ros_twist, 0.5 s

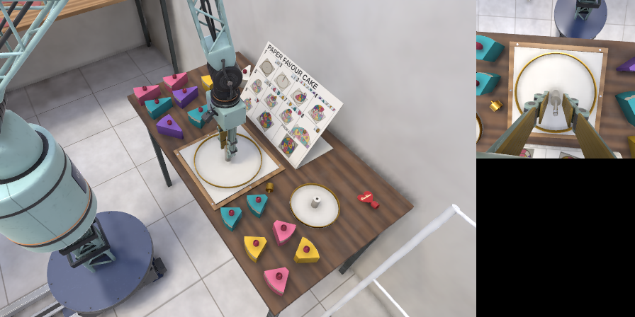R 629 -189 84, 0 0 -100, 7 100 0, 38. Base. Camera 265 -797 971, 33 49 -80, 83 -56 0

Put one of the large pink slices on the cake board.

twist: {linear: {x: -0.007, y: 0.028, z: 0.219}, angular: {x: 0.00, y: -0.01, z: 0.19}}
gripper: {position: 0.038}
cmd_vel: {linear: {x: 0.000, y: 0.000}, angular: {z: 0.000}}
